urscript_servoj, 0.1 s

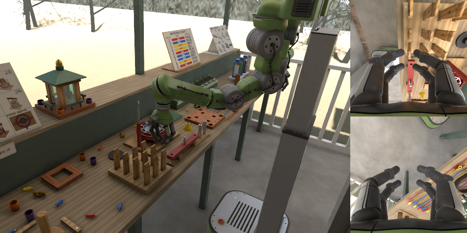R joints 85 -21 68 63 124 143 -5, 112 -584 201, 0 0 -100, 72 69 0, 35, tips 18 -26 147, 18 26 147, -18 26 147, -18 -26 147. L joints 46 -16 69 55 126 139 -99, 364 491 203, -1 0 -100, 100 0 -1, 18, tips 18 17 146, 18 -17 147, -18 -17 147, -18 17 146. Torso joints 801. Base. Camera -179 1259 785, 48 -76 -44, -83 -55 5
servoj([1.4907, -0.3598, 1.1798, 1.1064, 2.1632, 2.4938, -0.0950]) # right
rq_move(183) # right
set_thumb([0.018, -0.026, 0.147]) # right
set_index([0.018, 0.026, 0.147]) # right
set_middle([-0.018, 0.026, 0.147]) # right
set_ring([-0.018, -0.026, 0.147]) # right
servoj([0.8006, -0.2865, 1.2074, 0.9681, 2.2063, 2.4262, -1.7298]) # left
rq_move(219) # left
set_thumb([0.018, 0.017, 0.146]) # left
set_index([0.018, -0.017, 0.147]) # left
set_middle([-0.018, -0.017, 0.147]) # left
set_ring([-0.018, 0.017, 0.146]) # left
set_torso([0.801])
set_base([0.000, 0.000, 0.0000])

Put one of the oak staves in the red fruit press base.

servoj([1.4908, -0.3584, 1.1788, 1.1056, 2.1638, 2.4931, -0.0946]) # right
servoj([0.7983, -0.2795, 1.1986, 0.9669, 2.2106, 2.4201, -1.7232]) # left
set_index([0.018, -0.017, 0.146]) # left
set_middle([-0.018, -0.017, 0.146]) # left
